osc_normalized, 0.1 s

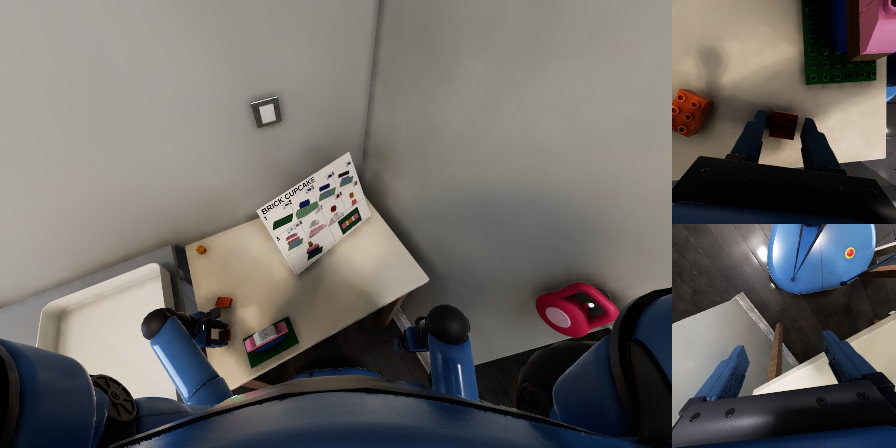R 216 -224 169, 0 0 -100, 0 100 0, 94. L 307 351 29, 6 -34 -94, -98 -18 0, 46. Base. Camera 103 -4 904, 58 -3 -82, -6 -100 0

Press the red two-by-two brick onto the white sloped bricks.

[0.000, 0.000, 0.000, 0.000, 0.000, 0.000, -1.00, 0.000, -0.003, -0.020, 0.000, 0.000, 0.000, 0.03, 0.000, 0.000, 0.000]
